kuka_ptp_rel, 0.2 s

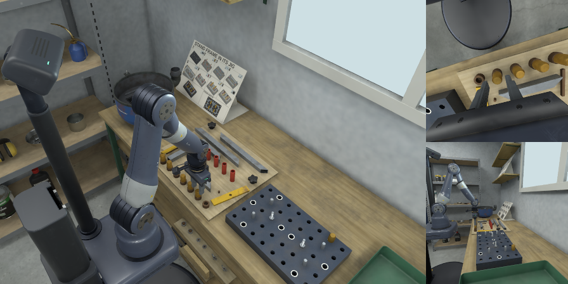R joints -12 28 117 0 35 12, 363 67 77, -1 0 -100, 0 100 0, 38. Torso joints 463. Base. Camera -157 -660 1169, 46 56 -68, 78 -63 1

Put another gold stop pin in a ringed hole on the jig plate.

PTP_REL {A1 0.04, A2 2.69, A3 0.33, A4 0.02, A5 -3.02, A6 -0.07}
